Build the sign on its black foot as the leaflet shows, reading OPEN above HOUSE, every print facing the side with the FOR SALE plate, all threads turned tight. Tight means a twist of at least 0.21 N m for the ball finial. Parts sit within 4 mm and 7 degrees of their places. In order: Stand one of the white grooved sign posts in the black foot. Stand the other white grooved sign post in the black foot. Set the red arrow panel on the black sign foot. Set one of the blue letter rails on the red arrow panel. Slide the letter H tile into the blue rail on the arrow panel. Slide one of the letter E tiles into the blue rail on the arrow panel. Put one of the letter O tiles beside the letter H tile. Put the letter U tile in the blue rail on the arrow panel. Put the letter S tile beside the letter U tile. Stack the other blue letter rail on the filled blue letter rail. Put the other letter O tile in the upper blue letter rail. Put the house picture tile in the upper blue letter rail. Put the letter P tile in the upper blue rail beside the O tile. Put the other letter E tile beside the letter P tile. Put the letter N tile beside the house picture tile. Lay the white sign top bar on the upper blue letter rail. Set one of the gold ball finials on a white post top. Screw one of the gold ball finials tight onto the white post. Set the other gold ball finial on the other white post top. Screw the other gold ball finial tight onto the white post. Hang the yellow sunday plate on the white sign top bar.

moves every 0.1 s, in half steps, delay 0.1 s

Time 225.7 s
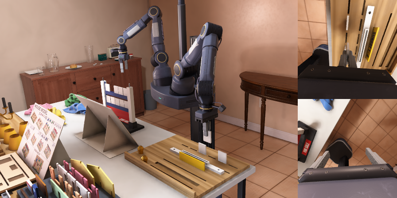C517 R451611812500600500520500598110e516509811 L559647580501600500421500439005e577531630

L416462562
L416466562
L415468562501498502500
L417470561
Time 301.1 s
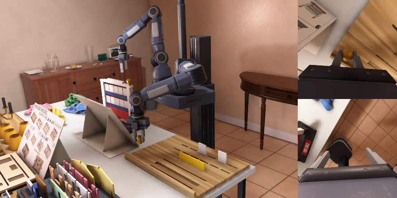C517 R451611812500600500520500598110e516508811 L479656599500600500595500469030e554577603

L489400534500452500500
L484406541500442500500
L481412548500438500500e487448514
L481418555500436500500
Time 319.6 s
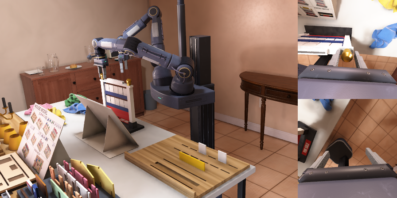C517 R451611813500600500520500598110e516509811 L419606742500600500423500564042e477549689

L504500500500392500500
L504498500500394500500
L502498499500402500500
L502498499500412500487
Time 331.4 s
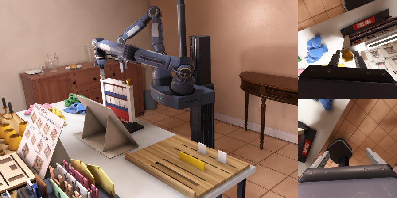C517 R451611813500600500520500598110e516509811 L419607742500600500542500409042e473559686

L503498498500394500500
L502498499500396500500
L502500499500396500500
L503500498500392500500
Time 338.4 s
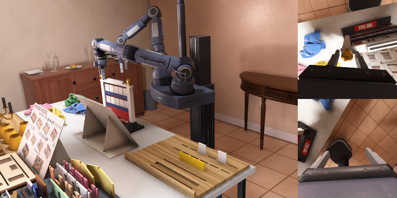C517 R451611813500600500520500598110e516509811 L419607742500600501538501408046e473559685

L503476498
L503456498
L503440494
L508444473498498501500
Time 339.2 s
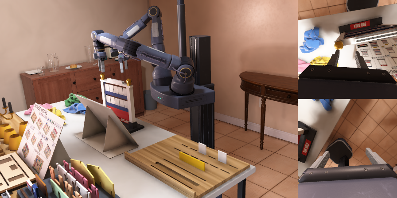C517 R451611813500600500520500598110e516509811 L421594728499600500546501411046e477551672

L528522404500448500500
L535524411499442498500
L538524421499438498500
L542524423500436500500e543494425
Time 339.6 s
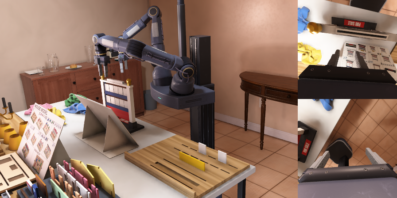C517 R451611813500600500520500598110e516509811 L427599708500600500577500436046e485549653

L544522424502438499473
L547524425502436499500
L548524427500436500500
L551524427500436500500
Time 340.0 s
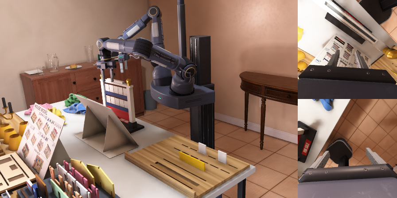C517 R451611813500600500520500598110e516509811 L437605692499600500598501479046e497546638

L552524429502436499500
L553526426500436500500
L551524432500438500500
L553524431499436498500
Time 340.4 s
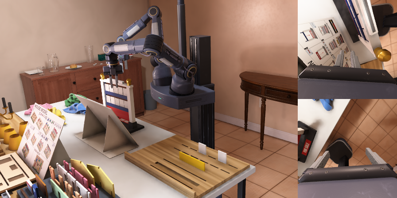C517 R451611813500600500520500598110e516509811 L447610676499600500597501526019e512542629

L555524430501436497500e567484471
L555526430502436499500
L552524434500438500500
L555524434500436500500
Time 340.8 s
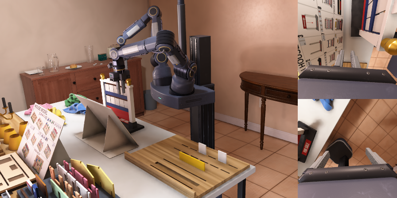C517 R451611812500600500520500598110e516508811 L459616661500600501573500568019e527537624

L555524434500438500500
L556526432500436500500
L555524434500438500500
L556524433499436498500
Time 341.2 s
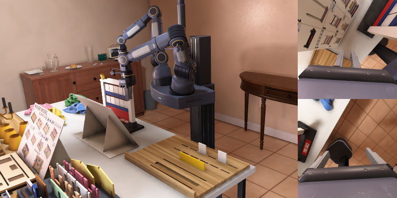C517 R451611813500600500520500598110e516508811 L470622647499600501533500595019e540532624

L555524434500438500500
L554524437500438500500
L555524434500436500500e541492507
L556524436500438500500
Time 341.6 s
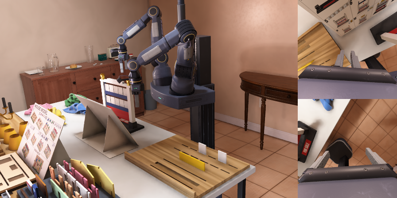C517 R451611812500600500520500598110e516508811 L481627632500600500485500599019e550529626

L559526434500436500500
L556524436499438498500
L556526433499436498500
L556526433500436500500
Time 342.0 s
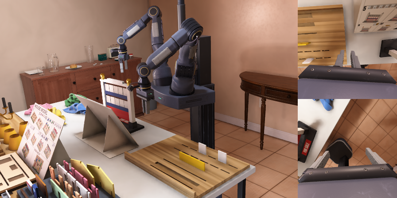C517 R451611812500600500520500598110e516509811 L493633618500600501441500581019e556527627

L555524434500438500500
L556524433500438500500
L556524436498438501500
L557524435497436499500
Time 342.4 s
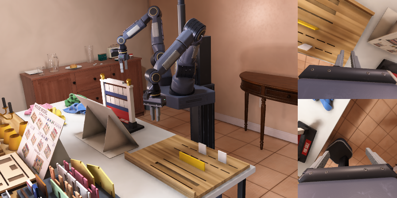C517 R451611812500600500520500598110e516509811 L505639603500600501410499544019e560529627

L556524436499436498500
L555526434500438500500
L555524434500438500500
L558524432500436500500
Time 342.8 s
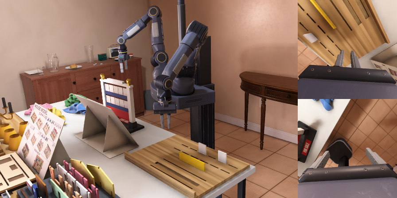C517 R451611812500600500520500598110e516509811 L517645589500600500400500498019e562532623

L558526432500438500500
L558528432499444498500e516536475
L562532428499448498500
L562540428498460501500
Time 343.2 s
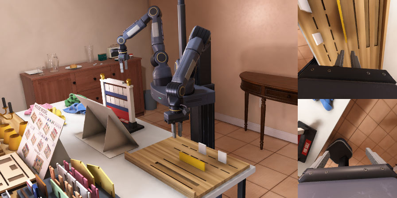C517 R451611812500600500520500598110e516509811 L529651573500600501411500454019e565540618

L558548432498472501500
L541552454500486500500
L525554472
L512544489497500499500
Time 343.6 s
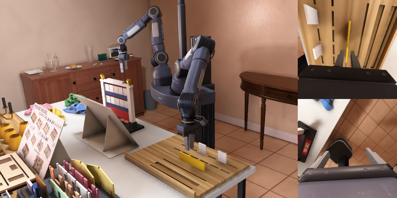C517 R451611812500600500520500598110e516509811 L540662561499600501421500439019e567552611

L503526498
L499512503
hold
hold
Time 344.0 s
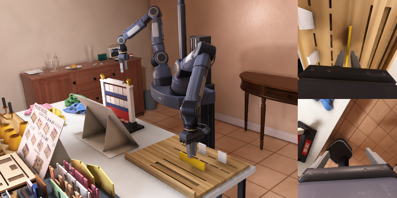C517 R451611812500600500520500598110e516509811 L541667560500600500421500439019e567555610

hold
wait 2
L500498504
L498498505
hold
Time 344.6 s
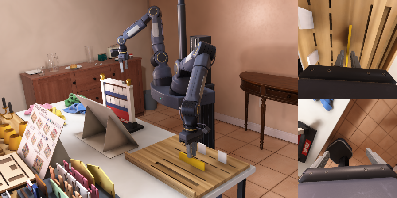C517 R451611812500600500520500598110e516509811 L541667560500600500421500439019e567554610

hold
hold
L498504501
L498512501
L498522501
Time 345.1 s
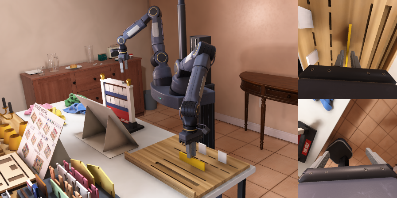C517 R451611812500600500520500598110e516509811 L540669560500600500421500439019e567555610

L499530503
L501526502500500500500
L501518502
hold
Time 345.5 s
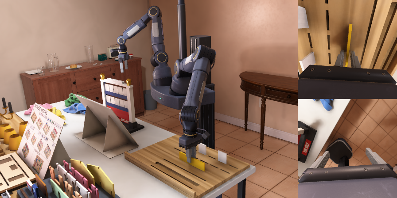C517 R451611812500600500520500598110e516509811 L540674560500600500421500439019e566559608

hold
hold
L501498502500500500481
hold
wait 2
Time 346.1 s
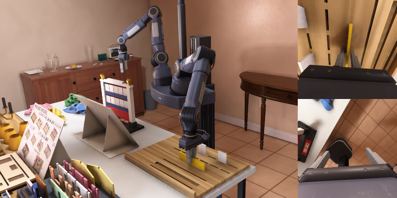C517 R451611812500600500520500598110e516509811 L540675560500600500421500439012e566560608

hold
hold
L501494502
L501484502
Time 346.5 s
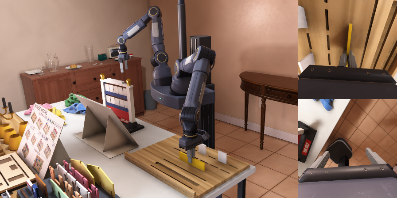C517 R451611812500600500520500598110e516509811 L540675560500600500421500439005e566559608

L500472500
L500462500
L494448510
L483432523
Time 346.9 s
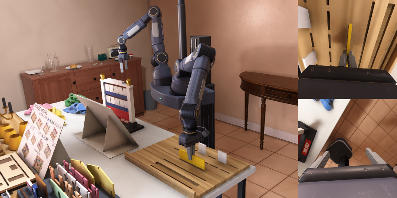C517 R451611812500600500520500598110e516509811 L540668560500600500421500439005e567554611

L467426544
L450430563
L440440573
L437448579
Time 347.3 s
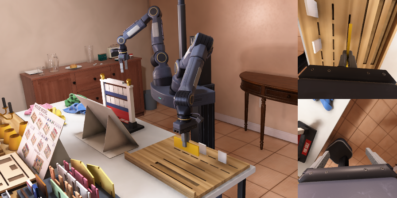C517 R451611812500600500520500598110e516509811 L532654571500600500421500439005e563539618

L437452579
L435452580501498502500
L437456579
L435454583502498499500
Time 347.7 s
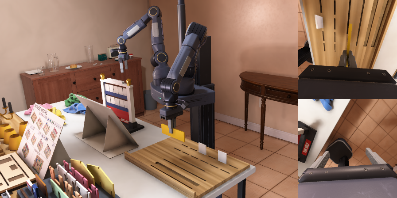C517 R451611812500600500520500598110e516509811 L518643587500600500421500438005e558528627

L435454580
L435454580
L436454582
L437454579501498502500
